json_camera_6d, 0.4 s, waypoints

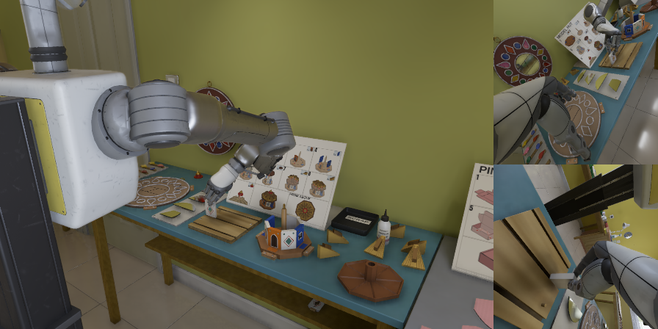R -124 135 1342, -41 69 59, -59 29 -75, 0, tips 17 41 133, 18 62 135, 7 47 72, -11 44 64. L -498 -25 1400, 3 94 33, -91 16 -39, 104, tips 9 10 133, 25 -112 135, 6 -113 135, -11 -113 131. Base. Camera 650, -3 -94 -33
{"right": {"position": [-0.124, 0.135, 1.342], "rotation": [0.694, 0.661, -0.285, -0.590, 0.295, -0.752], "gripper": 0.000, "thumb": [0.017, 0.041, 0.133], "index": [0.018, 0.062, 0.135], "middle": [0.007, 0.047, 0.072], "ring": [-0.011, 0.044, 0.064]}, "left": {"position": [-0.498, -0.025, 1.400], "rotation": [0.420, 0.288, -0.861, -0.907, 0.163, -0.388], "gripper": 0.104, "thumb": [0.009, 0.010, 0.133], "index": [0.025, -0.112, 0.135], "middle": [0.006, -0.113, 0.135], "ring": [-0.011, -0.113, 0.131]}, "base": [0.000, 0.000, 0.000]}

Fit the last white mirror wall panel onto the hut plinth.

{"right": {"position": [-0.099, 0.113, 1.323], "rotation": [0.533, 0.723, -0.440, -0.788, 0.235, -0.569], "gripper": 0.000, "thumb": [0.021, 0.074, 0.116], "index": [0.024, 0.028, 0.116], "middle": [0.007, 0.048, 0.068], "ring": [-0.011, 0.045, 0.061]}, "left": {"position": [-0.498, -0.025, 1.400], "rotation": [0.420, 0.289, -0.861, -0.907, 0.163, -0.388], "gripper": 0.104, "thumb": [0.009, 0.010, 0.133], "index": [0.025, -0.112, 0.135], "middle": [0.006, -0.113, 0.135], "ring": [-0.011, -0.113, 0.131]}, "base": [0.000, 0.000, 0.000]}
